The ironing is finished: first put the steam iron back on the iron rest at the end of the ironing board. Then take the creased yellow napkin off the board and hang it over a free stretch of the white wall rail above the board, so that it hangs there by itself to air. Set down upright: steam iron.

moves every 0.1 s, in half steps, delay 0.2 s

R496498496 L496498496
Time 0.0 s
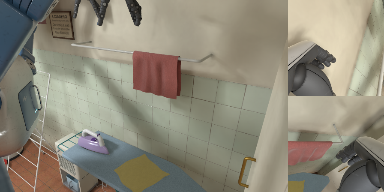C524 R472512476499600500598500521136t521485675i530648677m506649678r482650673l460647646e438489361 L398507611500600500402500480136t521515675i530352677m506351678r482350673l460353646e292524596

hold
Re506498506 Le504500504
R498500496e508492504 Le504500508
Re510488502 Le504500512
Re510484500 Le503502514
Re512480500 Le503502516
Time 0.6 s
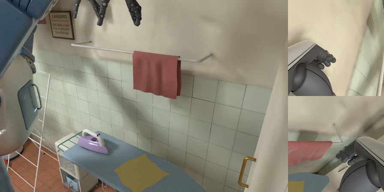C524 R472512476500600500598500521136t521485675i530648677m506649678r482650673l460647646e439488361 L398507611500600500402500480136t521515675i530352677m506351678r482350673l460353646e292525597

Re512478498 L496500496e503502516
Re514476499 Le505504518
Re514476499 Le509506518
Re514476501 Le511506518
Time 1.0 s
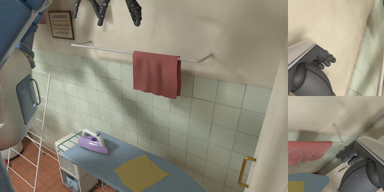C524 R472512476499600500598500521136t521485675i530648677m506649678r482650673l460647646e441483359 L398508611501600500402501480136t521515675i530352677m506351678r482350673l460353646e292526601

Re514476501 Le513506519
Re512476500 Le515508519
Re512478502 L496496496e517508517
Re512482502 Le517508515
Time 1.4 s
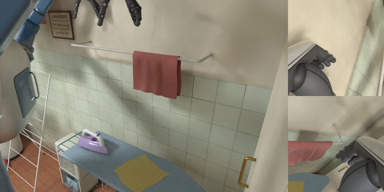C524 R472512476500600500598500521136t521485675i530648677m506649678r482650673l460647646e443478358 L398508611501600500402501480136t521515675i530352677m506351678r482350673l460353646e294527604

Re510484504 Le515506513
R496496494e508488504 Le514504509
Re506492506 L496496494
hold
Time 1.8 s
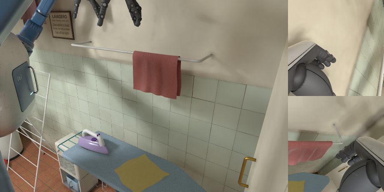C524 R472513476499600500598501521136t521485675i530648677m506649678r482650673l460647646e444474357 L398507611501600500402501480136t521515675i530352677m506351678r482350673l460353646e297530607

hold
L496498496
hold
hold
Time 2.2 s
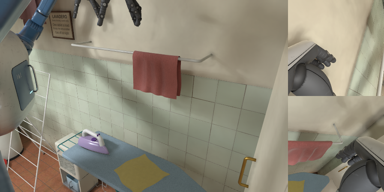C524 R472512476499600500598501521136t521485675i530648677m506649678r482650673l460647646e445472356 L398507611500600500402500480136t521515675i530352677m506351678r482350673l460353646e298530608

L496500488t500498501i500502501m500502500r500503500l500502501e496494498
L497504474500498502500t500495501i500505501m500506500r500506500l500504502e482482491
L496508454500496504500t500492501i500508501m500509500r500509500l500506503e461458478
L495514434500496508500t500490501i500508500m500510500r500510500l500506503e451444470
R496496492 L496522414498494510500t500490500i500503498m500510500r500510500e465456477
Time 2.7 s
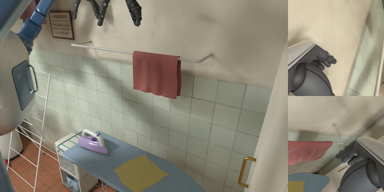C524 R472512476499600500598501521136t521485675i530648677m506649678r482650673l460647646e445472356 L398509608499600500402499479133t522511676i530359679m506355678r482355673l460356648e296528607

L496528402498494510500t500490500i500502498m500511500r500510500l500503502e485468485
L498536400496492512500t500490500i500503499m500511500r500510500l501504502
L500542402493492514500t500490500i500507500m500511500r500510500l501505502
L498548406493492514500t500489500i500510500m500510500r500511500l501506503
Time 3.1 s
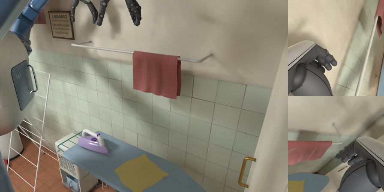C524 R472512475499600500598501521136t521485675i530648677m506649678r482650673l460647646e445472356 L397516587489599498404489474107t522497677i530366678m506371678r482370673l460363651e287516600

L496554408491490516500t500496500i500510500m500505500r500505500l500507503
L494562412489488518500t500497500i500509500m500504500r500504500l500507503
L493568416489488518500t500497500i500504500l500507502
L493574422489488518500t500502500i500499500m499500500l500505501
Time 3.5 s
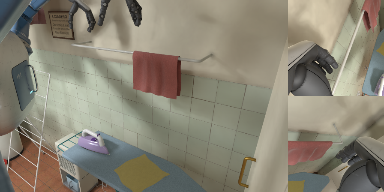C524 R472512476499600500598501521136t521485675i530648677m506649678r482650673l460647646e445472357 L397528568477597493409476468087t522488677i530379678m506380678r482379673l461372654e287508598

L495580430489488518500t500495500i500502500m500502500l500503499
L496588442489486520500t500499500i500501500m500501500l499493498
L496594452489486520500t500497500l499497498
L496600462489486518500t500501500i500501500l499501499e535508517
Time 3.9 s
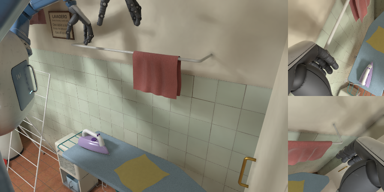C524 R472512475499600500598501521136t521485675i530648677m506649678r482650673l460647646e445472357 L395543554466593485415462462083t522485677i530380678m506382678r482381673l462379656e290503597

L495602468491486516500l500503500e543528528
L495604476491486514500l500501500
L495606482494486512500
L497604486496486512500
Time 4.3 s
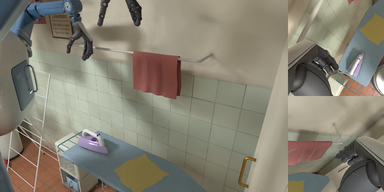C524 R472512476499600500598501521136t521485675i530648677m506649678r482650673l460647646e445472357 L394568546454584473427446457082t522485677i529382678m506382678r482381673l461378655e299505601

L496604490498488510500
L498604494500488506500
L500606498500488504500
L500606502502488504500
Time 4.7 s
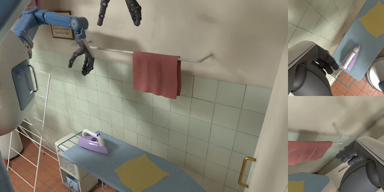C524 R472512476499600500598501521136t521485675i530648677m506649678r482650673l460647646e445472357 L394588544449579466436439453082t522485677i529382678m506382678r482381673l461378655e305508604

L500606506504488502500
L502604506506488498500
L502602506506488496500
L502602506508488494500
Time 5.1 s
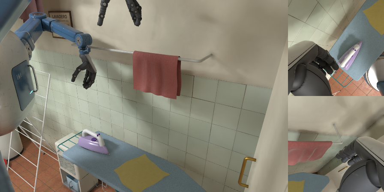C524 R472512476499600500598501521136t521485675i530648677m506649678r482650673l460647646e445472357 L394612545449577461443436448082t522485677i529382678m506382678r482381673l461378655e312517608

L506602506510490492500
L506602506512490490500
L506602508512488488500
L508602506515488487500
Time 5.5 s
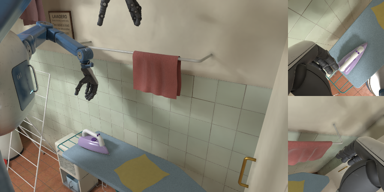C524 R472512476499600500598501521136t521485675i530648677m506649678r482650673l460647646e445472357 L396635546454580461446440441082t522485677i529382678m506382678r482381673l461378655e316532612

L510602504515490485500
L510602502517490483500e475648483
L510600500519490481500e473640475
L510594498521490479500e473628469
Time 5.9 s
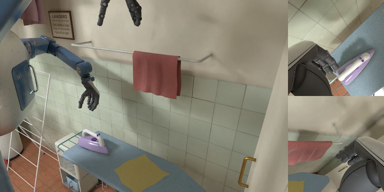C524 R472512476499600500598501521136t521485675i530648677m506649678r482650673l460647646e445472356 L399658548464586464447450432082t522485677i529382678m506382678r482381673l461378655e315557613

L512584498519490479500
L510570496517492483500
L508554496513494485500
L506536498510496488500
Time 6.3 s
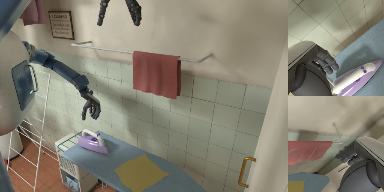C524 R472512476499600500598501521136t521485675i530648677m506649678r482650673l460647646e445472356 L402678549479594473446466423082t522485677i529382678m506382678r482381673l461378655e309582607

L502522500
hold
L500500500502500498500
hold
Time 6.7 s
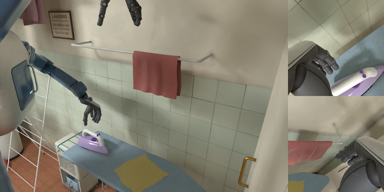C524 R472512476499600500598501521136t521485675i530648677m506649678r482650673l460647646e445472357 L404686549485596478446473420082t522485677i529382678m506382678r482381673l461378655e306593603

hold
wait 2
L496496496
hold
L498496496
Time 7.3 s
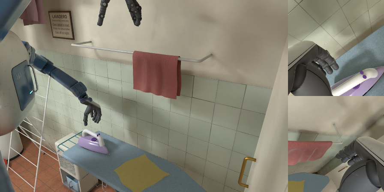C524 R472512476499600500598501521136t521485675i530648677m506649678r482650673l460647646e445472357 L404686549485597479446474420082t522485677i529382678m506382678r482381673l461378655e306593602

hold
hold
hold
L496504498502500498500t500497500i500503500m500504500r500503500l500503500
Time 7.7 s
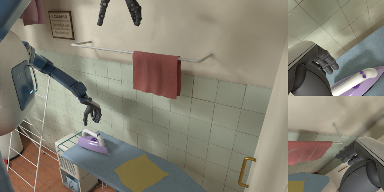C524 R472512476499600500598501521136t521485675i530648677m506649678r482650673l460647646e445472357 L404686548485597479446474420082t522485677i529382678m506382678r482381673l461378655e306593602

L496512496506498496500t500495500i500504500m500505500r500505500l500505500
L496524492510498492500i500504500m500505500r500505500l500505500
L498536490514500491500t500496500i500505500m500505500r500505500l500505500
L498554488521500487500t499496500i500505500m500505500r500505500l500505500
L499568486523500485500t499496500i500505500m500505500r500505500l500505500
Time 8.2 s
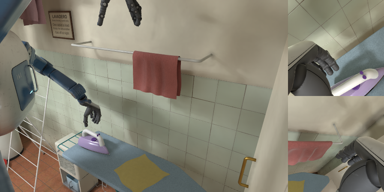C524 R472512476499600500598501521136t521485675i530648677m506649678r482650673l460647646e445472357 L404689548488598482446479419074t522481677i529385678m506387678r482385673l461383655e305597600

L497574486519498487500t500496500i500506500m500505500r500505500l500505500
L496570490512498490500t500496500i500506500m500505500r500505500l500505500
L496560494508500494500t500496500i500506500m500505500r500505500l500505500e497538472
L496546496t500495500i500506500m500505500r500505500l500505500
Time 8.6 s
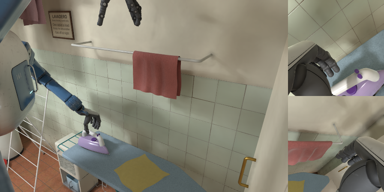C524 R472512476499600500598501521136t521485675i530648677m506649678r482650673l460647646e445472357 L405703547497600496445495417063t521477677i529392678m506393678r482391673l461390655e301612591

L498530498502500498500t500495500i500506500m500505500r500505500l500505500
L498518498t500495500i500506500m500505500r500505500l500505500
Lt500495500i500506500m500505500r500505500l500505500
Lt500495500i501506500m500505500r500505500l500505500
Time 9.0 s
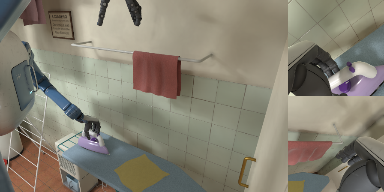C524 R472512476499600500598501521136t521485675i530648677m506649678r482650673l460647646e445472357 L405714547500600500445500417048t521471677i529401678m506401678r483399673l461397655e300619586

Lt500495500i501507500m500505500r500505500l500505500
L498498498t500495500i500507500m500505500r500505500l500505500
Lt500494500i500507500m500505500r500505500l500505500
Lt500494500i500507500m500505500r500505500l501505500
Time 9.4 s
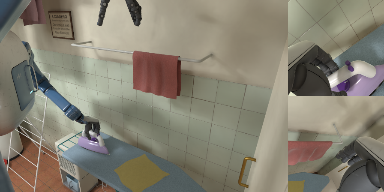C524 R472512476499600500598501521136t521485675i530648677m506649678r482650673l460647646e445472357 L405715547500600500445500416037t522465677i530408678m506406678r483405673l460403655e300619586

Lt500494500i500507500m500505500r500505500l501506500
Lt500494500i500507500m500505500r500505500l501500500
Lt500494500i500502499m500505500r500505500l500499500
Lt500494500m500505500r500505500
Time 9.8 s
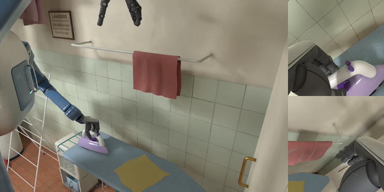C524 R472512476499600500598501521136t521485675i530648677m506649678r482650673l460647646e445472357 L405715547500600500445500417022t522458677i530416679m506413678r483411673l461408655e300619586

Lt499494500m500505500r500505500
Lt499494500m500505500r500500499
Lt500494500m500505500r500499499
Lt500494500m500506500
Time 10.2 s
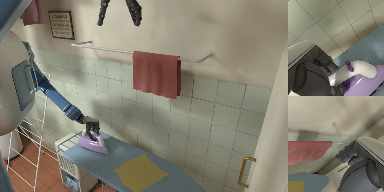C524 R472512476499600500598501521136t521485675i530648677m506649678r482650673l460647646e445472357 L405715547500600500445500417011t522451677i530417678m506419678r482416673l461407655e300619586

Lt501493497i499505498m500502498r500501500l500502500
Lt502480492i499512496m500504497r500503499
Lt504469486i499519493m501507495r500505498l501504499
Lt504468486i499519493m501508496r501505498l501504499
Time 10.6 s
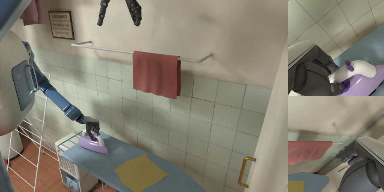C524 R472512476499600500598501521136t521485675i530648677m506649678r482650673l460647646e445472357 L405715547500600500445500417005t521447677i530417678m506423679r482414673l461407655e300619586

hold
Lt502471487
Li498519493r500503499
hold
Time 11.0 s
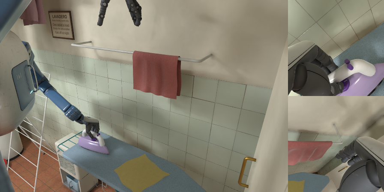C524 R472512476499600500598501521136t521485675i530648677m506649678r482650673l460647646e445472357 L405715547500600500445500417000t522442675i530419677m506425677r483417672l461408655e300619585

hold
L498480498
L498466498
L494446502500504500500
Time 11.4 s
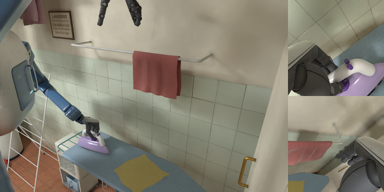C524 R472512476499600500598501521136t521485675i530648677m506649678r482650673l460647646e445472357 L405715547500600500445500417000t522442675i529419678m506425677r482417672l461408655e300619586

L488434506500510500500
L475430515502522498500
L465446523502532500500e501384566
L459468526500536500500e509376562
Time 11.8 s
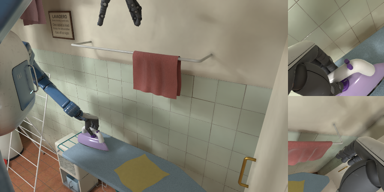C524 R472512476499600500598501521136t521485675i530648677m506649678r482650673l460647646e445472357 L404707548500600500441500419000t522442675i529418678m506425677r482418672l461408655e300612590

L459484526500536500500e516380553
L461490524500536500500t501473488i500520492l501503499e524384545
L461490524502536500500e534380543
L461490524502538500500e543386536
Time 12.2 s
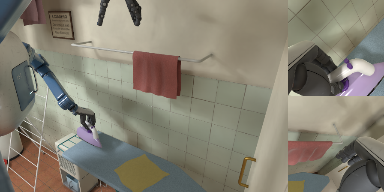C524 R472512476499600500598501521136t521485675i530648677m506649678r482650673l460647646e445472357 L395701554501600501421501439000t522442675i529418678m506425677r483418671l461409655e301581605

L463488527502538500500
L461490524502536502500
L461488524502536500500
L461488524500536500500
